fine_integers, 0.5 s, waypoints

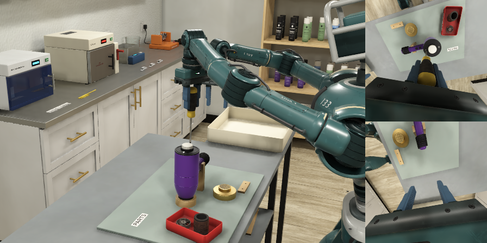R 501 -279 1111, 0 0 -100, 100 -8 0, 55. L 532 -34 1177, 1 0 -100, 53 85 0, 29. Base. Camera 149 1352 1622, 27 -90 -33, -96 -29 2
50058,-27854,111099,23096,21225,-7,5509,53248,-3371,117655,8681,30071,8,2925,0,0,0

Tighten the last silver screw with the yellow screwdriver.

50104,-27867,111071,23100,21227,-13,5509,53248,-3346,118332,1514,31294,20,104,-2,8,3
